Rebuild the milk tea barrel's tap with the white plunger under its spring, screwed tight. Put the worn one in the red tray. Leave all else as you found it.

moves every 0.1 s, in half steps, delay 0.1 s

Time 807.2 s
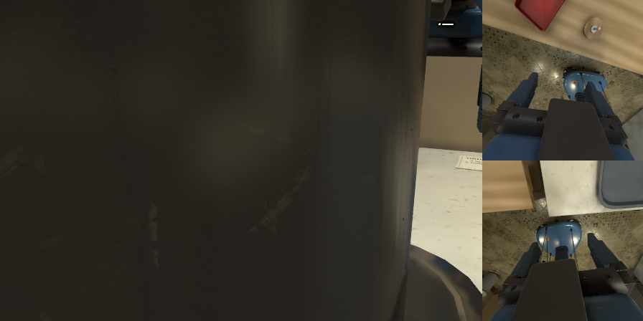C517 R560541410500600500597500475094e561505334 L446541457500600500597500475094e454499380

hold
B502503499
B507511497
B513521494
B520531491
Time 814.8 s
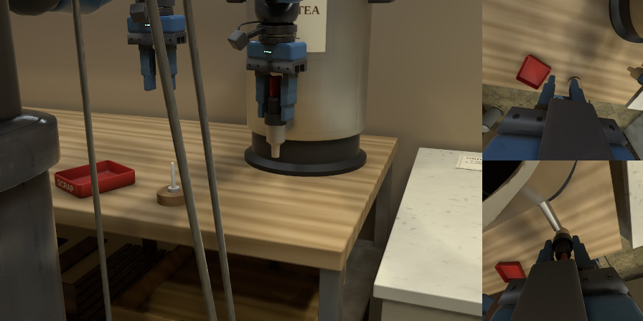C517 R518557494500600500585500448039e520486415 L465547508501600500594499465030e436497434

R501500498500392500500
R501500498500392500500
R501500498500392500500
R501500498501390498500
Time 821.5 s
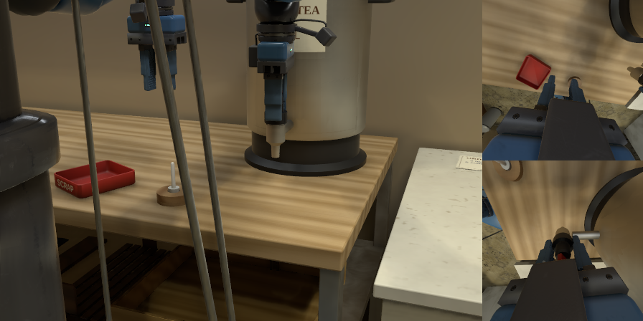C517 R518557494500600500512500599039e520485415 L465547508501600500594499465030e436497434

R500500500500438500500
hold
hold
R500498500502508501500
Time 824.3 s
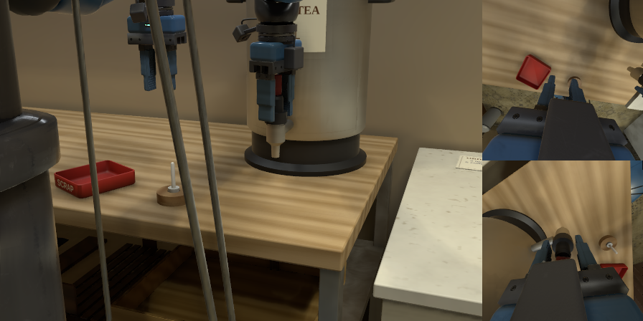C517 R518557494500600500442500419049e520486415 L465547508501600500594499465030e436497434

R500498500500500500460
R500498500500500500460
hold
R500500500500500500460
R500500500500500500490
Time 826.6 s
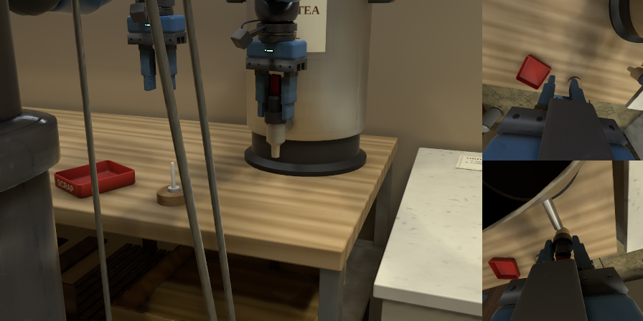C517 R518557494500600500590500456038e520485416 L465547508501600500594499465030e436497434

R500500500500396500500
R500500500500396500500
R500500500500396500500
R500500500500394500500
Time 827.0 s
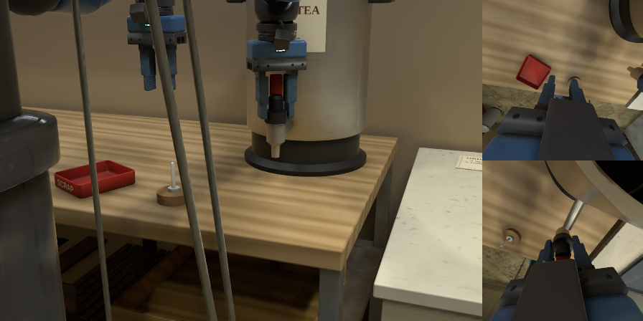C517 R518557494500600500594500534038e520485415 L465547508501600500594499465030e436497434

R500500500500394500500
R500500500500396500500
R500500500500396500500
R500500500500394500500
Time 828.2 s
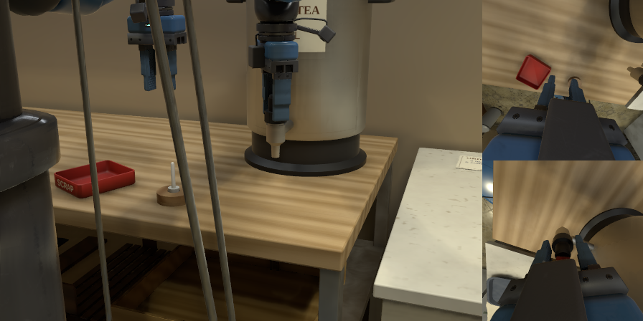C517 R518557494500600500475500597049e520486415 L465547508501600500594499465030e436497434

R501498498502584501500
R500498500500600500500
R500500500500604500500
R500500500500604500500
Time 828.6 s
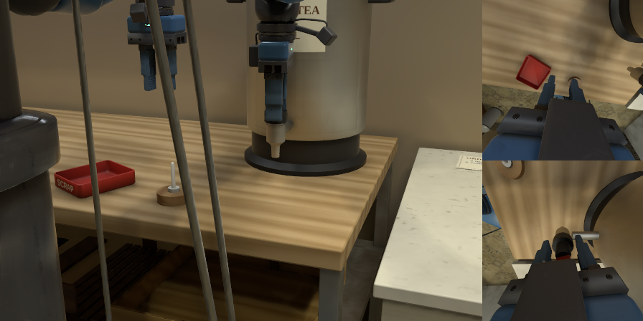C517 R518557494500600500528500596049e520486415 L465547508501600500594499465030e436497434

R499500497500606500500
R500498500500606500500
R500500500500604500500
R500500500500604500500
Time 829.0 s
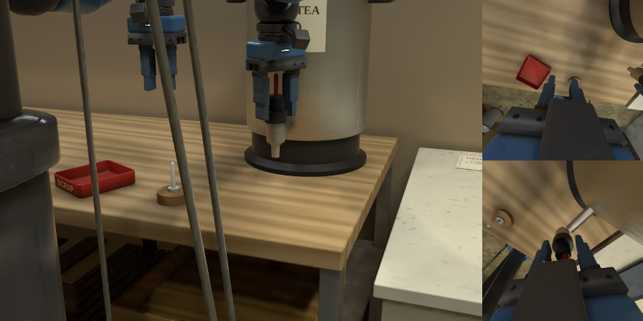C517 R518557494500600500589500547049e520486415 L465547508501600500594499465030e436497434

R500500500502604501500
R500498500502606501500
R501498498499606502500
R499500497499604502500
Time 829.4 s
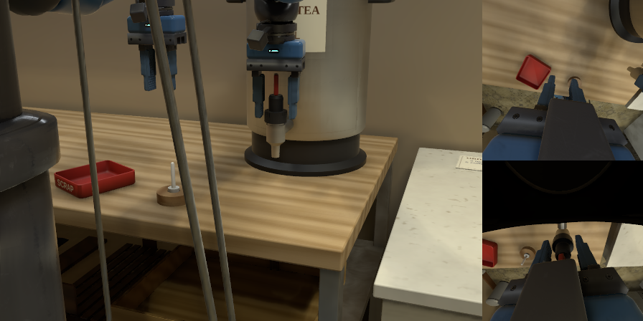C517 R518557494500600501595500469049e520486415 L465547508501600500594499465030e436497434

R498500499500604500500
R500500500500604500500
R500498500500604500500
R500498500500604500500
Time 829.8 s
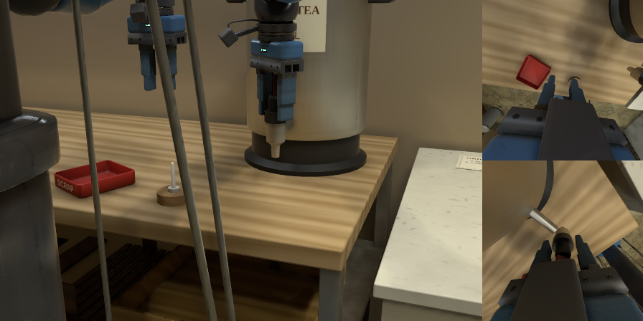C517 R518557494500600500552500415049e520486415 L465547508501600500594499465030e436497434

R500500500502606501500
R500500500502606501500
R501500498500596500500
R500498500500560500500
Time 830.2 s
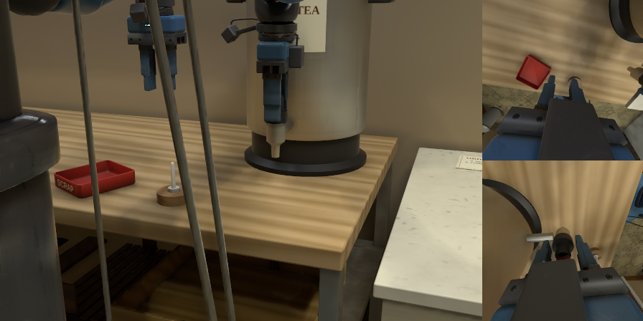C517 R518557494500600501475501403049e520486415 L465547508501600500594499465030e436497434

hold
hold
R501500498500500500460
R501500498500500500460
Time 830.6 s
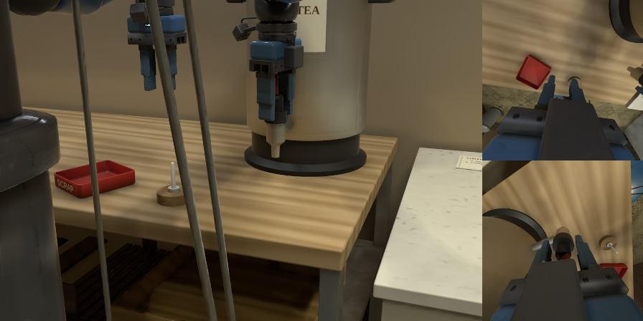C517 R518557494500600501442501419049e520486415 L465547508501600500594499465030e436497434

R500500500500500500460
hold
R500500500500500500490
R500500500500500500490
R500500500500500500490
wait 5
R500500500500456500500
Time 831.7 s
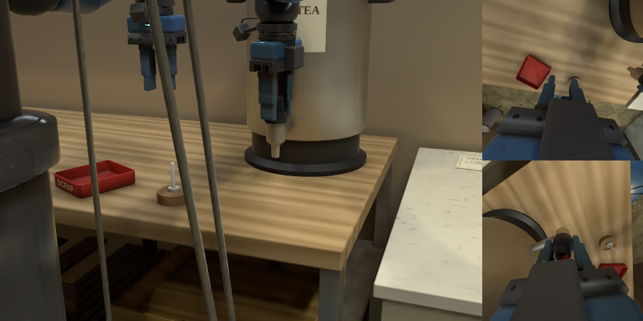C517 R518557494500600500442500419039e520486415 L465547508501600500594499465030e436497434

R500500500500410500500
R500500500500396500500
R500500500500396500500
R500500500500396500500
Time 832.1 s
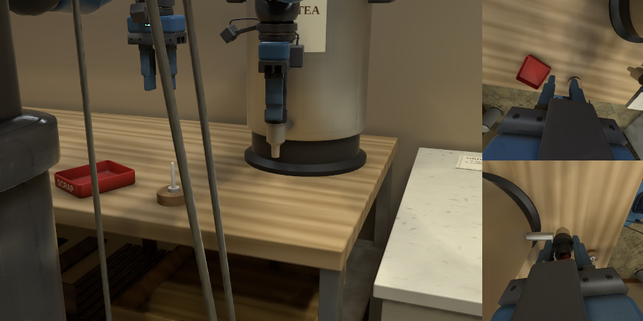C517 R518557494500600500491500400039e520486415 L465547508501600500594499465030e436497434

R500500500500396500500
R500500500501396498500
R500500500501394498500
R498500499500394500500
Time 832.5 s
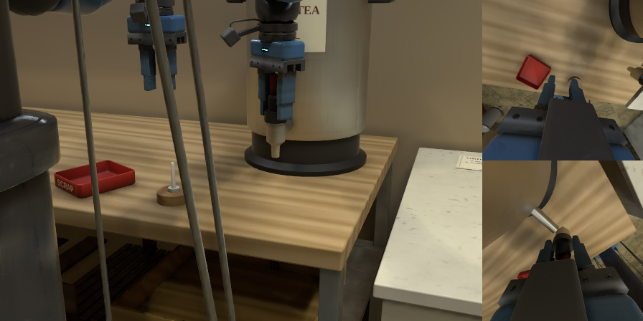C517 R518557494500600500557500418039e520486415 L465547508501600500594499465030e436497434

R501500498500396500500
R501500498500396500500
R501500498501396498500
R501500498501394498500
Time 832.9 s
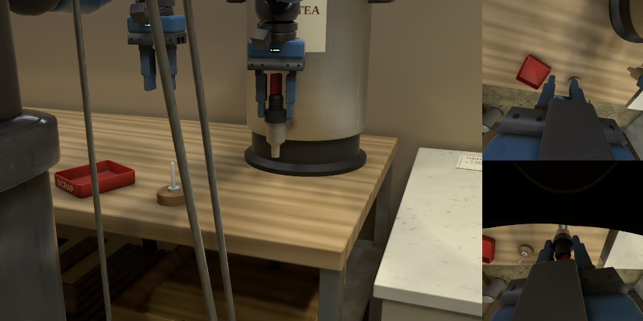C517 R518556494500600500599501484039e520486415 L465547508501600500594499465030e436497434

R501500498501394498500
R501500498501396498500
R501500498501396498500
R501500498501396498500
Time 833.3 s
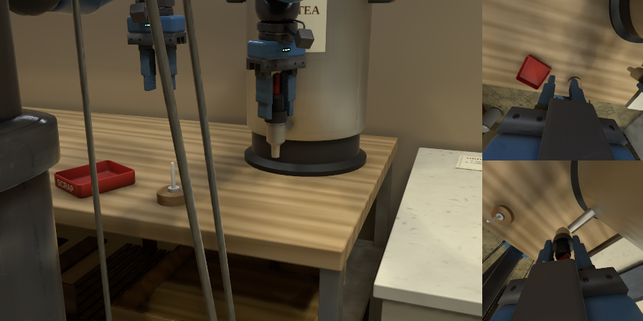C517 R518556494499600500573500568039e520486415 L465547508501600500594499465030e436497434

R501500498501396498500
R501500498501394498500
R501500498501402498510
R500500500501440498500
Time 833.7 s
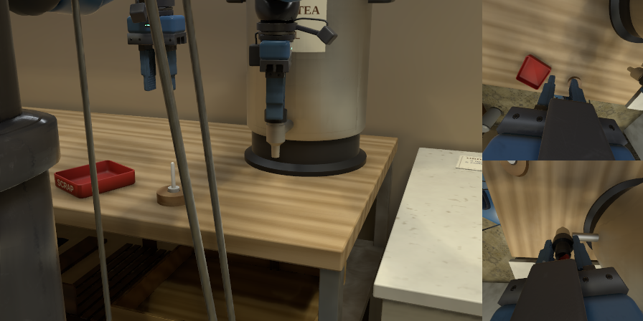C517 R517556494499600500502500600039e520486415 L465547508501600500594499465030e436497434

R502500501503480499500
hold
hold
R500498500500500500500
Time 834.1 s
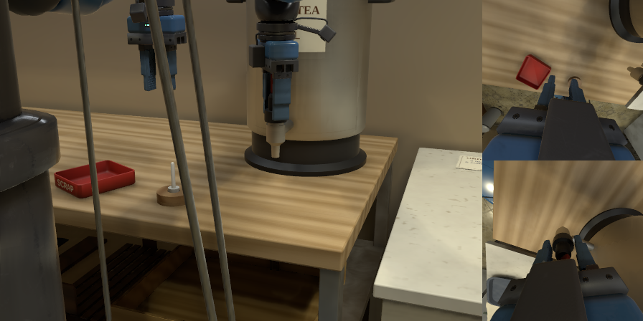C517 R518556494500600500475500597049e520486415 L465547508501600500594499465030e436497434

R498498499500506500500
R498500499500544500500
R500500500500584500500
R500498500500602500500
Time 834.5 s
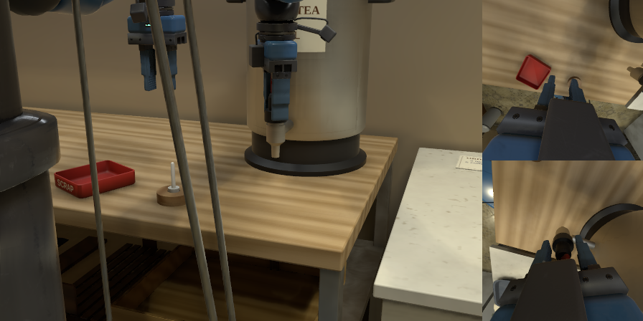C517 R518556494500600500489500599049e520486415 L465547508501600500594499465030e436497434

R500498500500606500500
R500500500500604500500
R500500500500604500500
R500500500500606500500
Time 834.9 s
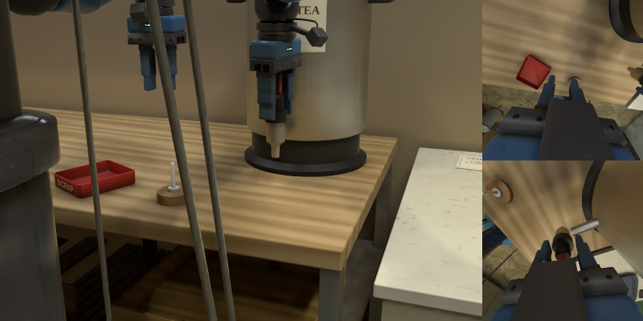C517 R518556494500600500555500583049e520486415 L465547508501600500594499465030e436497434

R500498500500604500500
R500498500502604501500
R501500498502604501500
R501500498499604502500
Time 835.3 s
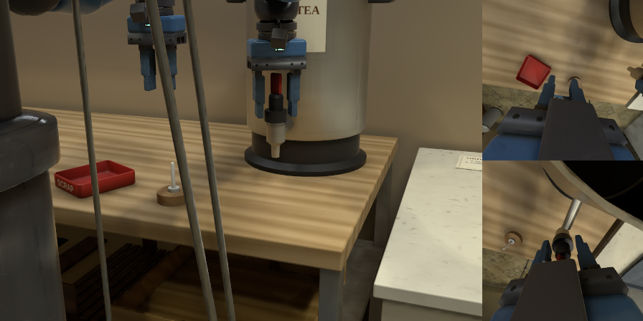C517 R518556495500600501600500508049e520486415 L465547508501600500594499465030e436497434

R500498500499606502500
R500500500500606500500
R498500499500604500500
R498500499500604500500
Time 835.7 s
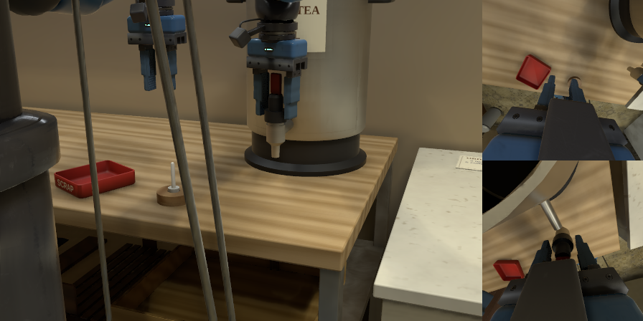C517 R518556494500600500581500442049e520486415 L465547508501600500594499465030e436497434

R500500500500606500500
R500498500500604500500
R501498498500604500500
R500500500502606501500
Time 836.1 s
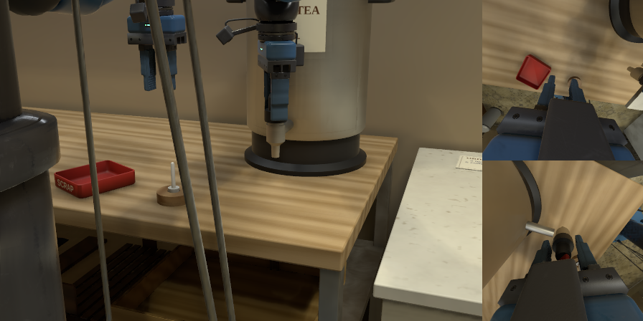C517 R518556494500600500505500400049e520486415 L465547508501600500594499465030e436497434

R500500500502598501500
R500498500500560500500
hold
R500500500500502500500
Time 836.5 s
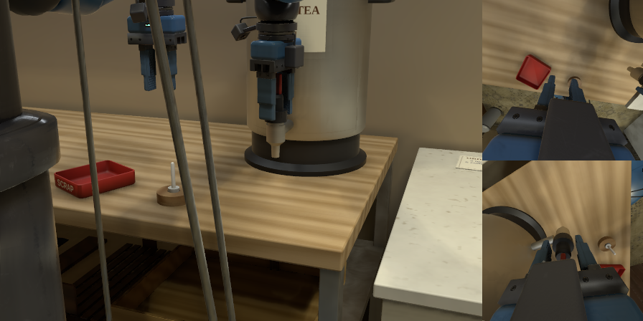C517 R518556494500600500443500418049e520486415 L465547508501600500594499465030e436497434

R501500498500500500460
R501500498500500500460
R500500500500500500460
hold
R498498499500500500460
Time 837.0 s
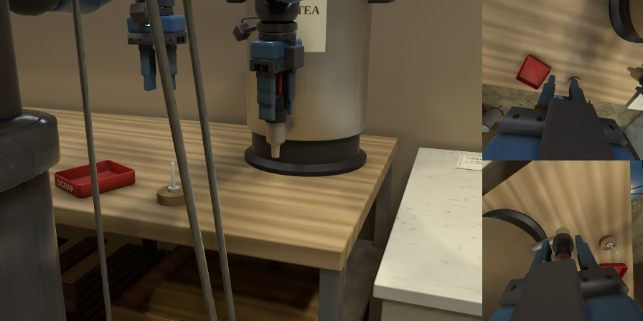C517 R518556494500600500442500419045e520486415 L465547508501600500594499465030e436497434

R500498500500500500490
R500498500500500500490
R500498500500500500490
hold
hold
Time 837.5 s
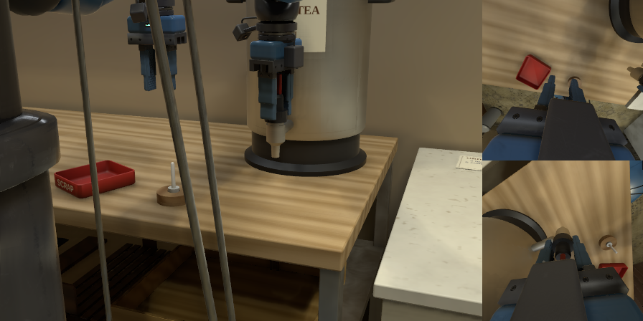C517 R518556494500600500441500419039e520486415 L465547508501600500594499465030e436497434

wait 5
R500496500
hold
hold
R500496500500454500500
R500496500500410500500
R500496500500396500500
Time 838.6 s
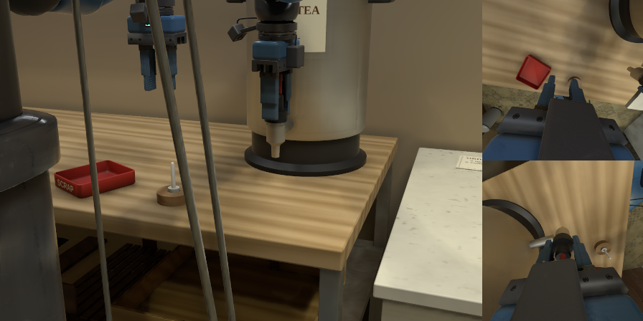C517 R518556494500600500463500407039e520486415 L465547508500600500594499465030e436497434

R500496500500396500500
R500496500500396500500
R500496500500396500500
R500496500500396500500
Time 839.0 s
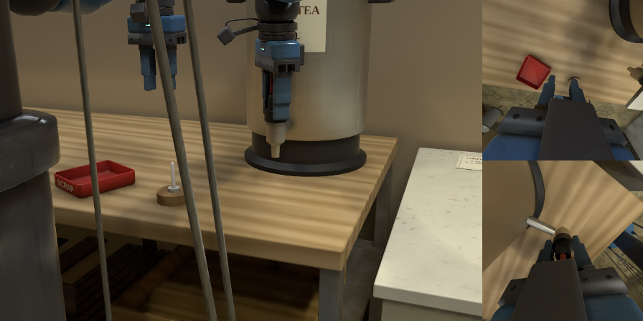C517 R518556494500600500540500408039e520486415 L465547508501600500594499465030e436497434

R500496500500396500500
R500496500500394500500
R501496498500394500500
R501496498500396500500
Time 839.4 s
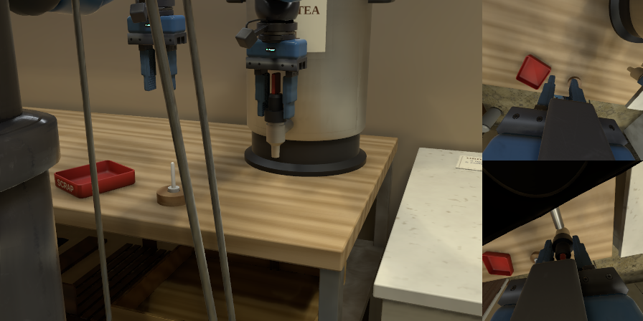C517 R518556494500600500594500466039e520486415 L465547508501600500594499465030e436497434

R501496498501396498500
R501496498501396498500
R501496498500394500500
R501496498500394500500
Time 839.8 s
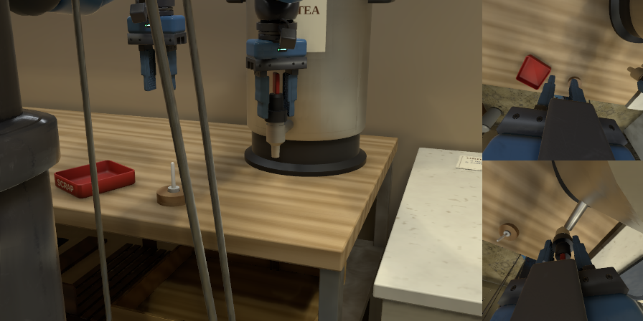C517 R518556494500600500590500543039e520486415 L465547508501600500594499465030e436497434

R501496498501396498500
R501494498501396498500
R501494498500394500500
R501492498500396500500
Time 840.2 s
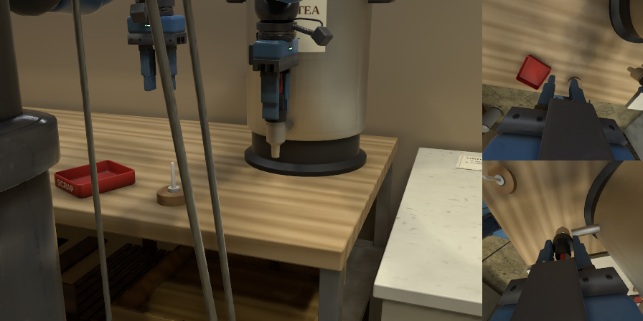C517 R518556494500600500531500595039e520486415 L465547508501600500594499465030e436497434

R501490498501404498500
R501496498501440498500
R500500500500478500500
hold
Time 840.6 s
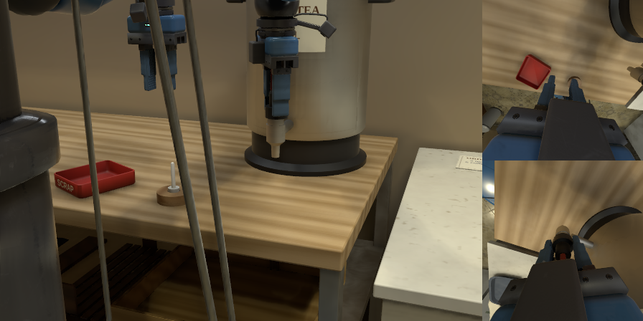C517 R518555494500600500475500597039e520486415 L465546508501600500594499465030e436497434

hold
hold
hold
hold
R499488497
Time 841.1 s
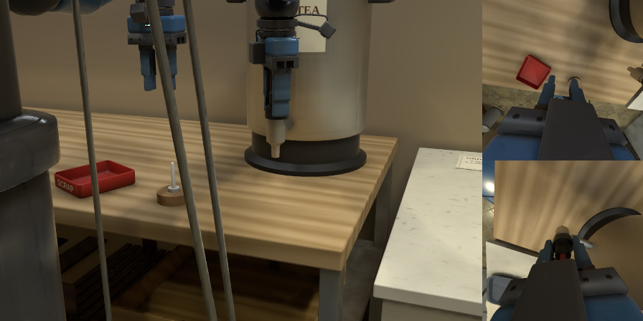C517 R518555494500600500475500597039e520486415 L465547508501600500594499465030e436497434

R499474497 L503498499
R500460500 L512498497
R501454498 L528498493
R509458495 L548500487
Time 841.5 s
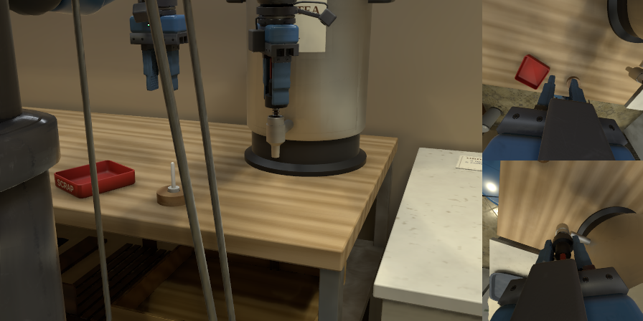C517 R518548494500600500475500597039e520487414 L467546508501600500594499465030e437497434

R523470489 L566498482
R542484480 L581498478
R560494471 L591498476
R577500463 L593498475
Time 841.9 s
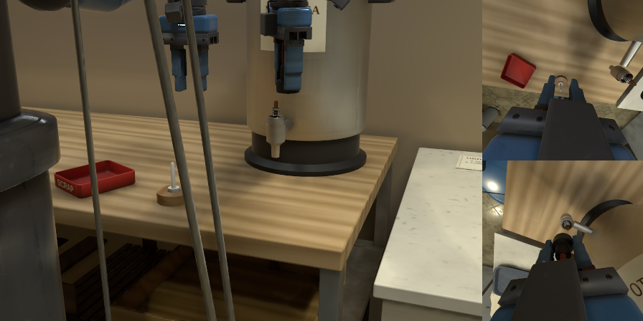C517 R523543492500600500475500597039e522489412 L479546504500600500594500465030e442495434

R585500460 L593496475
R588500459 L593498475500502500500
R586500458 L591498476
R578500461 L581498478
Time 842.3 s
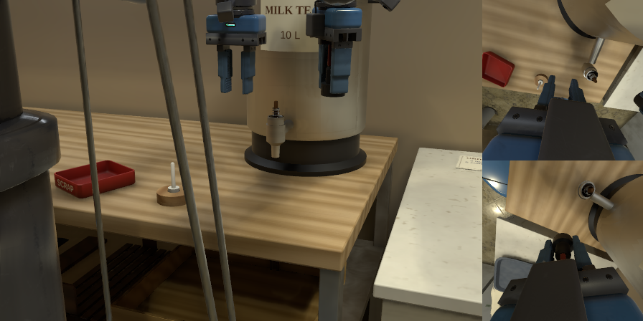C517 R543543482500600500475499597039e529493405 L503546498500600500593500464030e452491435

R566498467 L568498481
R549500476 L551498486
R531500486 L530498492
L512498497
